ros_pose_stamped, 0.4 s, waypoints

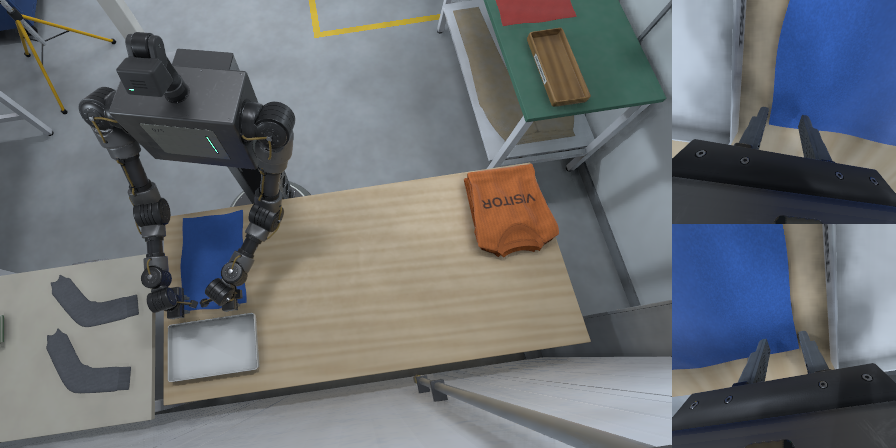R 562 -119 40, -4 -1 -100, 96 27 -4, 42. L 508 74 40, -4 -1 -100, -96 -27 4, 43. Base. Camera 666 567 1590, -31 -9 -95, -14 99 -5
right_pose: {position: {x: 0.5615, y: -0.1194, z: 0.0400}, orientation: {x: -0.603, y: -0.797, z: 0.015, w: 0.012}}
right_gripper: {position: 0.0416}
left_pose: {position: {x: 0.5077, y: 0.0742, z: 0.0400}, orientation: {x: 0.798, y: -0.603, z: -0.013, w: 0.017}}
left_gripper: {position: 0.0434}
base: {forward: 0.0000, left: 0.0000, turn_left: 0.000}

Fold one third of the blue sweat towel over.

right_pose: {position: {x: 0.5641, y: -0.1185, z: 0.0152}, orientation: {x: -0.603, y: -0.797, z: 0.028, w: 0.020}}
left_pose: {position: {x: 0.5101, y: 0.0749, z: 0.0150}, orientation: {x: 0.797, y: -0.603, z: -0.022, w: 0.026}}
